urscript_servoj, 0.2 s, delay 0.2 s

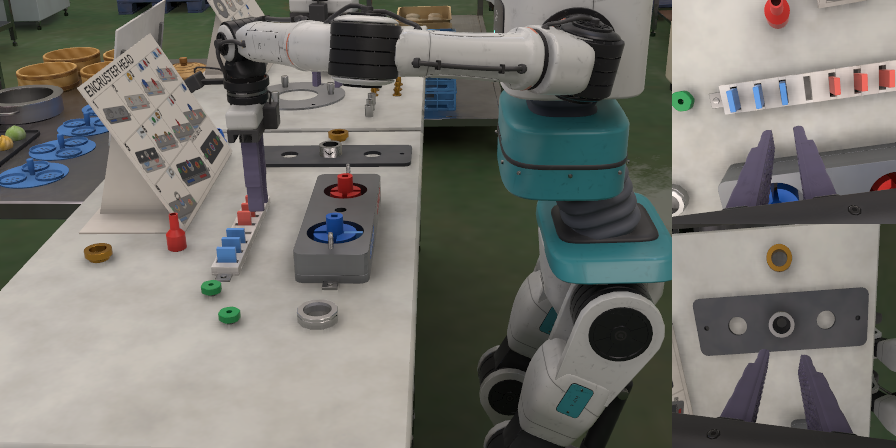R joints 95 56 -79 99 -85 105 -33, 461 -300 173, 0 0 -100, -98 22 0, 35. L joints 101 26 -104 80 102 -84 52, 530 137 94, -1 0 -100, 0 -100 0, 24. Torso joints 361. Base. Camera 249 1441 633, 11 -91 -41, -99 -10 -4
servoj([1.6517, 0.9782, -1.3728, 1.7323, -1.4820, 1.8246, -0.5831]) # right
rq_move(185) # right
servoj([1.7585, 0.4537, -1.8097, 1.3888, 1.7776, -1.4581, 0.9051]) # left
rq_move(208) # left
set_torso([0.361])
set_base([0.000, 0.000, 0.0000])

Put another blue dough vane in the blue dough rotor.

servoj([1.6513, 0.9787, -1.3725, 1.7313, -1.4809, 1.8242, -0.5842]) # right
servoj([1.7218, 0.3418, -1.8270, 1.1617, 1.7792, -1.4412, 0.7831]) # left
